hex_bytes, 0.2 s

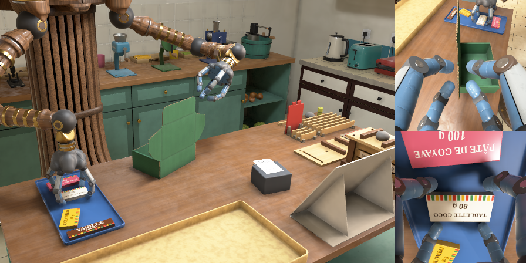R -445 785 1250, 0 100 0, 97 0 -26, 105, tips 0 -62 179, 62 0 179, 0 63 179, -62 0 179. L 46 509 1629, -52 50 -69, -78 -61 15, 37, tips 0 28 179, 28 0 179, 0 -28 179, -27 0 179. Base. Camera 807, 1 39 92, 100 -2 0

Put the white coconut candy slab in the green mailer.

80080080080080080082680081A8007D98008008007DA800819800800800800800800800800CF8800800800800800800800800800800800800800800800
